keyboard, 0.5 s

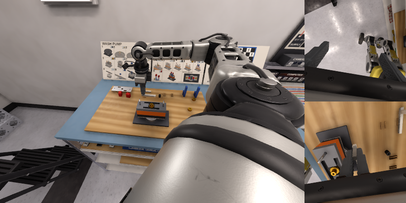R -49 353 436, 0 100 1, 11 -1 99, 9. L -423 112 -207, 0 100 0, 63 0 77, 110. Base. Head -51 45. Camera 499, 0 70 71, 100 0 0

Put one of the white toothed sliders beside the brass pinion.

R> d16 r15 s51 x9
